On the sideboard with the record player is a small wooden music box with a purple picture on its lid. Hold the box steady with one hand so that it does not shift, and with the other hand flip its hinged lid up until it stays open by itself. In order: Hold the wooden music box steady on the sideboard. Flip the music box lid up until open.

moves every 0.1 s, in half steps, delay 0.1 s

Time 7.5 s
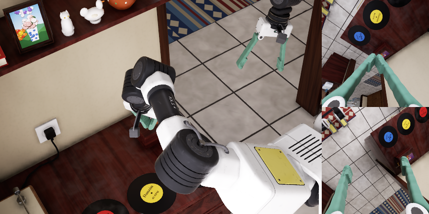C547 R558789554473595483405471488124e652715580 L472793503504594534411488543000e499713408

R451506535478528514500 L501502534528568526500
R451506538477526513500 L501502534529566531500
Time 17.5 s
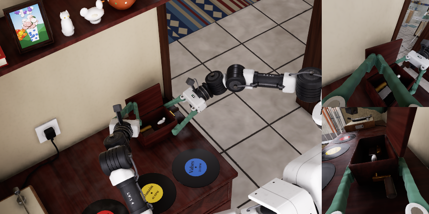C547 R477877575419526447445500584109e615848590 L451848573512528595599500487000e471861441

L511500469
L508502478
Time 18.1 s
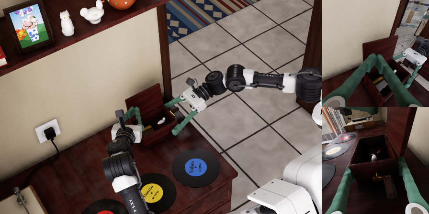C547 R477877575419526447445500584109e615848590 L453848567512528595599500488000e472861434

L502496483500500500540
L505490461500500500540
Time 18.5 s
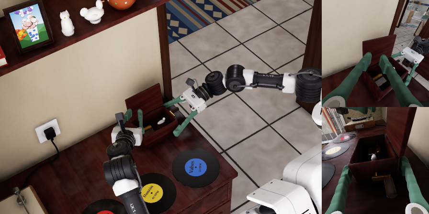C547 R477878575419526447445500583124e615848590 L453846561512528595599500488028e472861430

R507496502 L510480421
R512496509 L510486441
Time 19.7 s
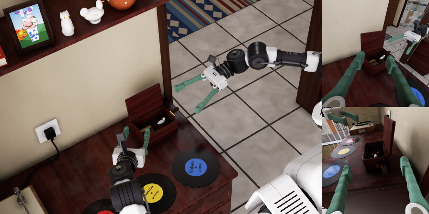C547 R499860590419526448446500584124e638841609 L457840536512528595599500488056e479855404

R513478507 L500502500
hold
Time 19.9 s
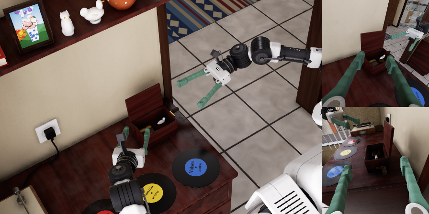C547 R502856591419526448446500584124e641838611 L457840535512528595599500488056e479855404

hold
hold
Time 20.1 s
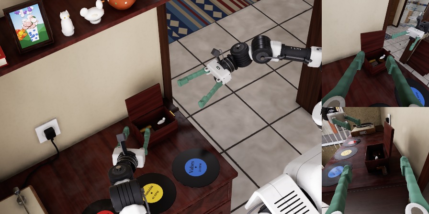C547 R502856591419526447446500584124e641837611 L457840536512528595599500488056e479856404

hold
hold
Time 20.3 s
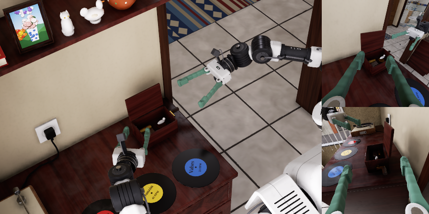C547 R502856591419526447445500584124e641837611 L457840536512528595599500488056e479856404

hold
hold
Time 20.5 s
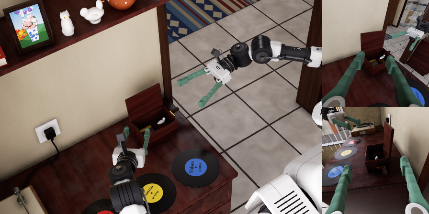C547 R502856591419526447445500584124e641838611 L457840536512528595599500488056e479855404

hold
hold
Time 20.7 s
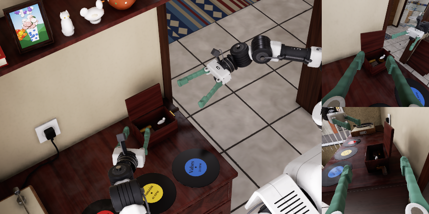C547 R502856591419526447445500584124e641838611 L457840536512528595599500488056e479855404

done
